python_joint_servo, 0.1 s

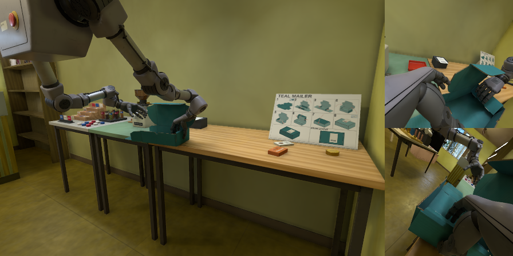R joints 42 -3 41 42 -86 -97, 565 -112 824, -1 12 -99, -8 99 12, 50, tips 15 13 124, 23 78 126, 5 77 124, -14 78 121, -35 78 109. L joints 15 16 87 71 -68 4, 549 183 932, -14 -82 -56, -99 17 -1, 87, tips 15 4 124, 25 -99 125, 5 -97 125, -15 -97 122, -38 -93 107. Torso joints 692. Base. Camera -335 -777 1110, 83 52 -21, 53 -85 -2
right.servo_j([0.728, -0.050, 0.711, 0.733, -1.506, -1.696])
right.gripper.move(0.050)
right.move_thumb(0.015, 0.013, 0.124)
right.move_index(0.023, 0.078, 0.126)
right.move_middle(0.005, 0.077, 0.124)
right.move_ring(-0.014, 0.078, 0.121)
right.move_little(-0.035, 0.078, 0.109)
left.servo_j([0.263, 0.279, 1.515, 1.233, -1.192, 0.073])
left.gripper.move(0.087)
left.move_thumb(0.015, 0.004, 0.124)
left.move_index(0.025, -0.099, 0.125)
left.move_middle(0.005, -0.097, 0.125)
left.move_ring(-0.015, -0.097, 0.122)
left.move_little(-0.038, -0.093, 0.107)
torso.move(0.692)
base.move(0.000, 0.000, 0.000)

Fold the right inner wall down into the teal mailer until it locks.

right.servo_j([0.727, -0.051, 0.713, 0.732, -1.505, -1.696])
right.gripper.move(0.037)
right.move_thumb(0.015, 0.016, 0.124)
right.move_middle(0.005, 0.078, 0.125)
right.move_ring(-0.013, 0.078, 0.121)
right.move_little(-0.034, 0.079, 0.109)
left.servo_j([0.164, 0.249, 1.675, 1.111, -1.230, 0.092])
left.gripper.move(0.090)
left.move_thumb(0.015, 0.006, 0.124)
left.move_index(0.025, -0.101, 0.125)
left.move_middle(0.005, -0.100, 0.125)
left.move_ring(-0.015, -0.101, 0.122)
left.move_little(-0.039, -0.098, 0.105)
